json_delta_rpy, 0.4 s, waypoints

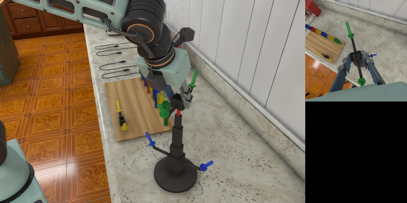R 475 -205 324, 48 14 -87, 29 -96 1, 37. Base. Camera 101 -559 680, 51 64 -58, 77 -64 -2

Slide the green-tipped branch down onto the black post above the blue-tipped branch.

{"arm": {"position": {"x": -0.6, "y": 0.0, "z": -70.7}, "rotation": {"roll": 0.0, "pitch": -0.1, "yaw": -0.5}, "grip": 0.20}}
